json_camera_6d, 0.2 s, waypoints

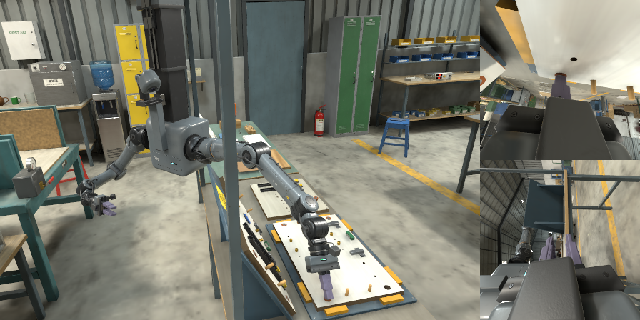R -616 245 1535, 80 19 -56, -8 97 22, 24. L 278 424 999, 14 95 -26, 98 -11 16, 0. Base. Camera 821, -4 -93 -37
{"right": {"position": [-0.616, 0.245, 1.535], "rotation": [-0.591, 0.125, -0.797, -0.084, 0.973, 0.216], "gripper": 0.024}, "left": {"position": [0.278, 0.424, 0.999], "rotation": [-0.124, 0.278, 0.953, 0.982, -0.106, 0.158], "gripper": 0.000}, "base": [0.000, 0.000, 0.000]}

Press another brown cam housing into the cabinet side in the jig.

{"right": {"position": [-0.620, 0.243, 1.540], "rotation": [-0.591, 0.127, -0.797, -0.087, 0.972, 0.219], "gripper": 0.024}, "left": {"position": [0.277, 0.452, 1.029], "rotation": [-0.142, 0.234, 0.962, 0.980, -0.105, 0.170], "gripper": 0.000}, "base": [0.000, 0.000, 0.000]}
